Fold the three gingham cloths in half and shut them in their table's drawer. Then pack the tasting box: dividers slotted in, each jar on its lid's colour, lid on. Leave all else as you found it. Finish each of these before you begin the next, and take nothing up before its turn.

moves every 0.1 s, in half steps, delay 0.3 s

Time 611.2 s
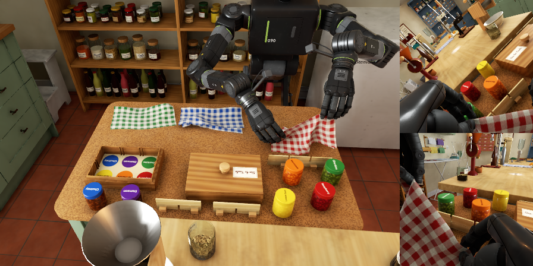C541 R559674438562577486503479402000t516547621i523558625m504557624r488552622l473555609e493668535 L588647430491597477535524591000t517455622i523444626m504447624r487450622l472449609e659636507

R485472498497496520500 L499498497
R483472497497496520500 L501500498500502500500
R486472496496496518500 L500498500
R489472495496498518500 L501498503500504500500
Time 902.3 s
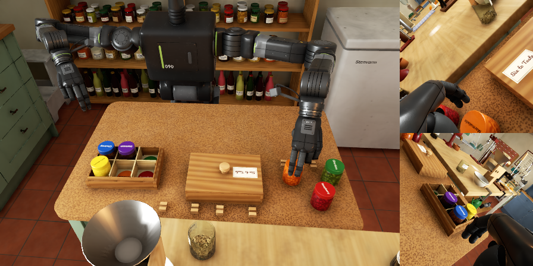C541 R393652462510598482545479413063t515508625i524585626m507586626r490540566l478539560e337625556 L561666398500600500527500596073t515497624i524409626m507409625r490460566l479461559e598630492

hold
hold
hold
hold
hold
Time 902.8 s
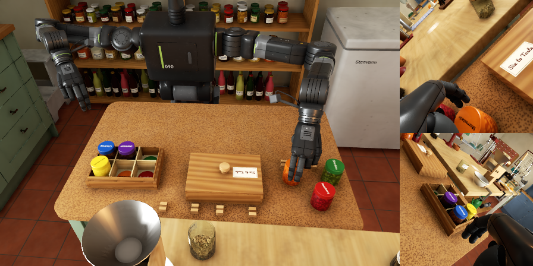C541 R393652462510598482545479413063t515508625i524585626m507586626r490540566l478539560e337625556 L561670398500600500527500596073t515497624i524409626m507409625r490460566l479461559e599632492

L497498501
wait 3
Lt500498500i500502500m500503500
Lt500495500i500504500m500505500
Li500504500
Lt500496500i500504500m500505500
Lt500496500i500504500m500505500
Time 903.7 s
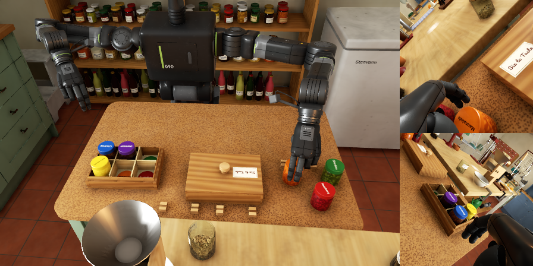C541 R393652462510598482545479413063t515508625i524585626m507586626r490540566l478539560e337625556 L561670398500600500527500596071t515496624i524410626m507410625r490460566l479461559e599632492

Lt500496500i500505500m500505500
Lt500496500i500505500m500505500
Lt500496500i500505500m500505500
Lt500496500i500505500m500505500
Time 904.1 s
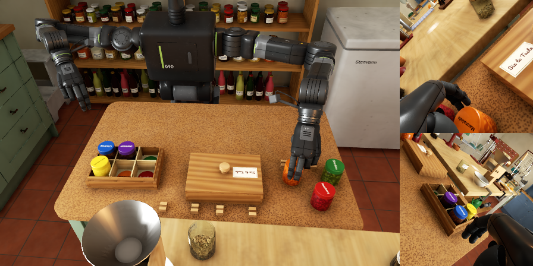C541 R393652462510598482545479413063t515508625i524585626m507586626r490540566l478539560e337625556 L561670398500600500527500596060t515491624i524415626m507417625r490460566l479461559e599632492

Lt500496500i500505500m500505500
Lt500501500i500505500m499500500
Li500505500
Lt501489499i499505499m500506499r500500499l500500499
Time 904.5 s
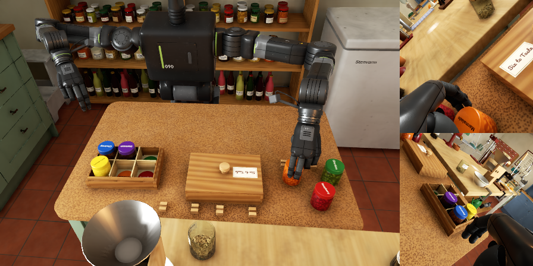C541 R393652462510598482545479413063t515508625i524585626m507586626r490540566l478539560e337625556 L561670398500600500527500596050t515487625i524422626m507422625r490460566l479461559e599632492

Lt502476496i499510498m500512497r500500497l500500497
Lt503467492i498515496m500516495
Lr500500497l501500497
Lt502468492i498517496m500517495r500500497l501499498
Lr500500497l501499498
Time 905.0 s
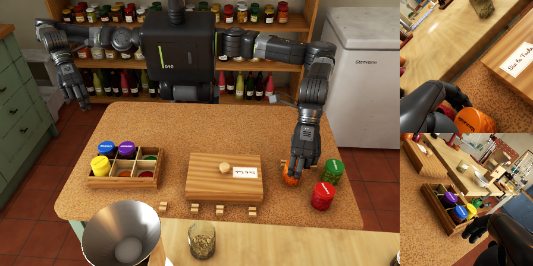C541 R393652462510598482545479413063t515508625i524585626m507586626r490540566l478539560e337625556 L561670398500600500527500596046t515486624i524424625m506424625r490460565l479461558e599632492

Lr500500497l500500498
hold
L499488502r500499497l500500498
L499474502
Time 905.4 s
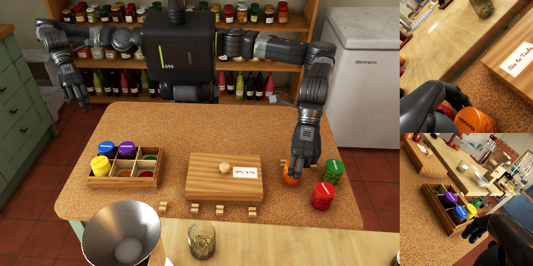C541 R393652462510598482545479413063t515508625i524585626m507586626r490540566l478539560e337625556 L561670398500600500527500596045t515485624i524425625m506424625r490460561l479460555e599632492

L499452502
L499432502r499499499l500499499
L489418503
L473416502e486470482
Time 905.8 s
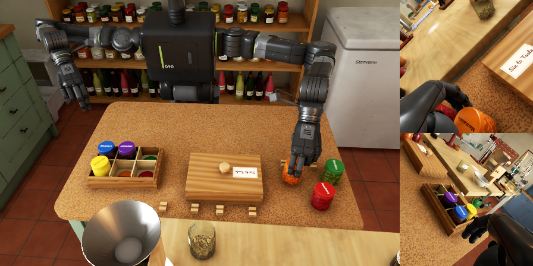C541 R393652462510598482545479413063t515508625i524585626m507586626r490540566l478539560e337625556 L561668398500600500527500596045t515485624i524425625m506424625r491459557l479460552e599632492

L456428503500504500500r500499499l500499499e482468477
L446446504501506498500
L436466505501508498500
L429476505500508500500
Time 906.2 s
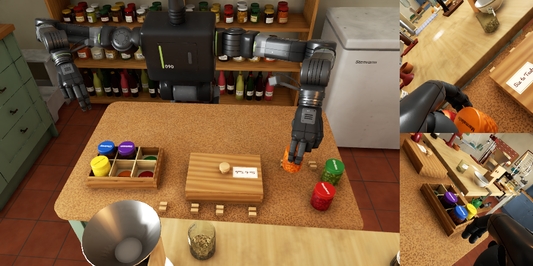C541 R393652462510598482545479413063t515508625i524585626m507586626r490540566l478539560e337625556 L558654398500600500527500596045t515485624i524425625m506424625r490459557l478459552e597628490

L423482506500508500500
L416484506499510502500
L411488506500512500500
L411492506500512500500e470486469
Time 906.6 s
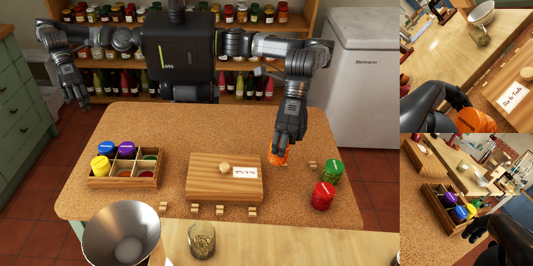C541 R393652462510598482545479413063t515508625i524585626m507586626r490540566l478539560e337625556 L546648399500600501532499595045t515485624i524425625m506424625r490458556l478458551e593624485

L414494505500510500500
L417494505499510502500
L419494506499510502500
L420496507499510502500
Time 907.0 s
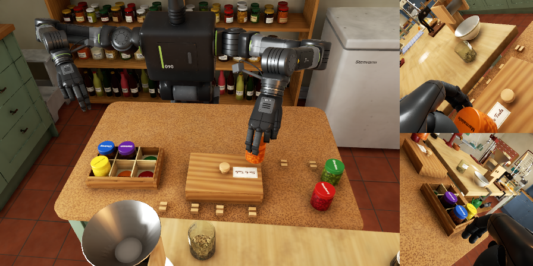C541 R393652462510598482545479413063t515508625i524585626m507586626r490540566l478539560e337625556 L529646400501600501539499592045t515485624i524425625m506424625r490458556l478458551e588622479

L419496506500510500500
L419496506500510500500e456488468
L419496506500510500500e455488470
L420496507499510502500e454486471
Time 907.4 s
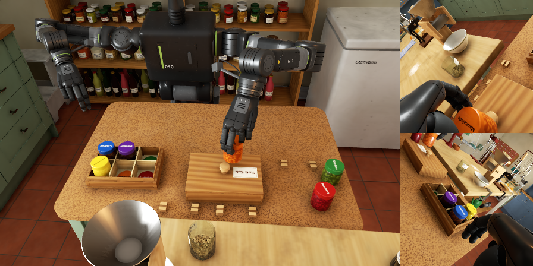C541 R393652462510598482545479413063t515508625i524585626m507586626r490540566l478539560e337626556 L513646400500600500545500589045t515485624i524425625m506424625r490458556l478458551e581621473

L420498507499510502500
L420496507497510501500
L420496507498510499500
L420496507500508500500
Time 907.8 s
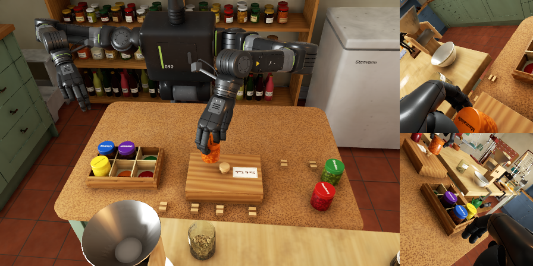C541 R393652462510598482545479413063t515508625i524585626m507586626r490540566l478539560e337625556 L498646401500600501551500586045t515485624i524425625m506424625r490458556l478458551e573619467

L420496504500508500500
L420498504499510502500e441492477
L419498506499510502500e439486481
L420498507500510500500e438492482
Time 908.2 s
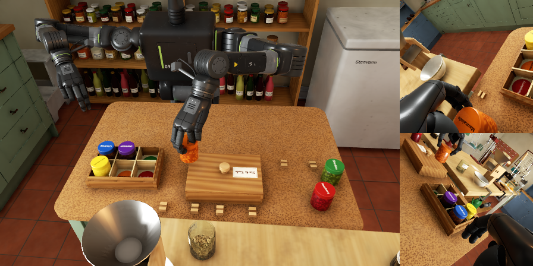C541 R393652462510598482545479413063t515508625i524585626m507586626r490540566l478539560e337625557 L482646402500600500556500583045t515485624i524425625m506424625r490458556l478458551e563617461

L416496506500510500500e429494482
L414498505500510500500e425496484
L411500506499510502500
L413502507499510502500t503467491i498516497m499516495r500499500
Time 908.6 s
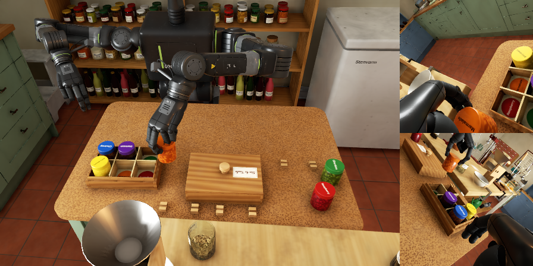C541 R393652462510598482545479413063t515508625i524585626m507586626r490540566l478539560e337625557 L466646402500600500561500579045t515485624i524425625m506424625r490458556l478458551e551615457

L418506507499508502500
L420508507497508501500
L430510506
L440516505500504500500
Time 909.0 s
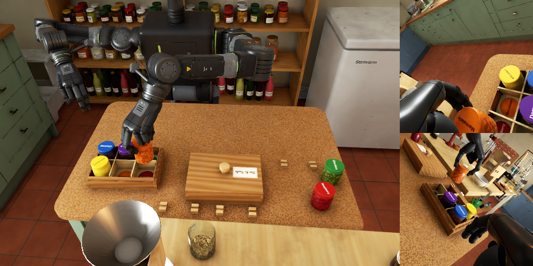C541 R393652462510598482545479413063t515508625i524585626m507586626r490540566l478539560e337625557 L450647403500600500566500575045t515485624i524425625m506424625r490457556l478458551e537615455

L455524505
L469532504
L483530504e482508498
L494516501
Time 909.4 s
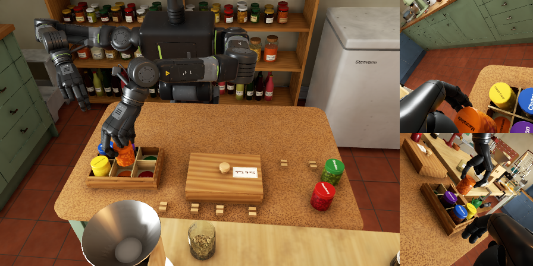C541 R393652462510598482545479413063t515508625i524585626m507586626r490540566l478539560e337625556 L436650403500600500569500573045t515484624i524424625m505424625r490457556l478458551e524617454

hold
hold
hold
hold
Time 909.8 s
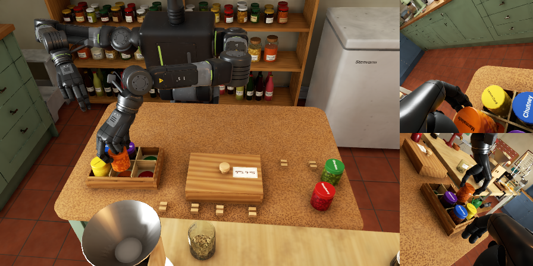C541 R393652462510598482545479413063t515508625i524585626m507586626r490540566l478539560e337625556 L433655404500600500569500573045t515484624i524424625m505424625r490457556l478458551e521619454

hold
L506496501
hold
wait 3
L502498504
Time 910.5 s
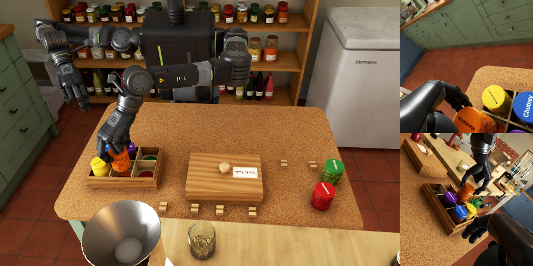C541 R393652462510598482545479413063t515508625i524585626m507586626r490540566l478539560e337625556 L433655404500600500569500573045t515484624i524424625m505424625r490457556l478458551e521619454

L504500505
L504504505
L503506502
L502510501
L502510501
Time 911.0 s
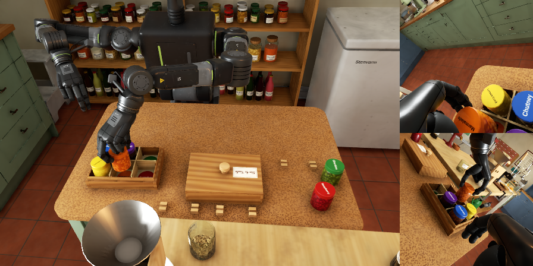C541 R393652462510598482545479413063t515508625i524585626m507586626r490540566l478539560e337625556 L433655404500600500569500573045t515484624i524424625m505424625r490457556l478458551e521619454

L501510503
L502508504
L502510504t502468491i498517496
L503510502
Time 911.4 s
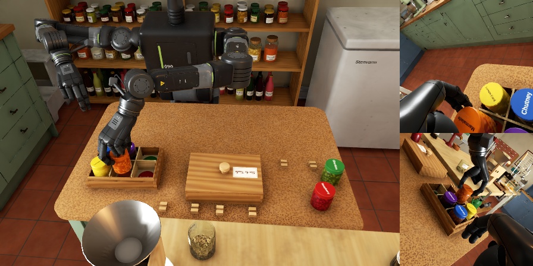C541 R393652462510598482545479413063t515508625i524585626m507586626r490540566l478539560e337625556 L433658404500600500569500573045t515484624i524424625m505424625r490457556l478458551e522620453

L502510501
L502508501
L503510502
L503510502
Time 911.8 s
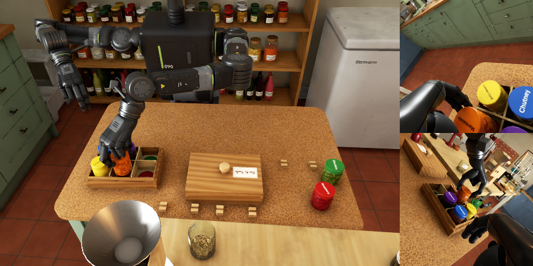C541 R393652462510598482545479413063t515508625i524585626m507586626r490540566l478539560e337625556 L433660404500600500569500573045t515484624i524425625m505424625r490457556l478458551e522621453

L503510502
L501508503
L501508503
L501508503
